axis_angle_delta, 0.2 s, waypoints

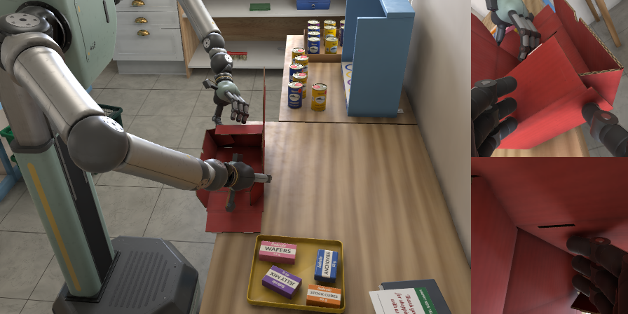R 536 -77 837, 37 73 -57, -92 34 -17, 49, tips 0 -37 145, 23 25 143, 0 30 147, -23 30 147. L 436 129 885, 20 -85 -48, -73 20 -66, 65, tips 0 42 145, 23 -40 147, 0 -41 147, -23 -40 146. Base. Camera 647 -1095 1642, -13 80 -58, 99 12 -5

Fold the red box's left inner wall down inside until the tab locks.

right position: 0.0 -0.4 -1.7; rotation: -0.79 -0.23 -0.57 1.0; gripper: 4.7; thumb: 0.0 0.3 0.0; index: 0.0 0.5 0.3; middle: 0.0 0.0 0.0; ring: 0.0 0.0 0.0
left position: -0.2 0.3 -0.8; rotation: -0.46 0.70 0.54 7.4; gripper: 6.4; thumb: 0.0 0.0 0.0; index: 0.0 0.0 0.0; middle: 0.0 0.0 0.0; ring: 0.0 0.0 0.0
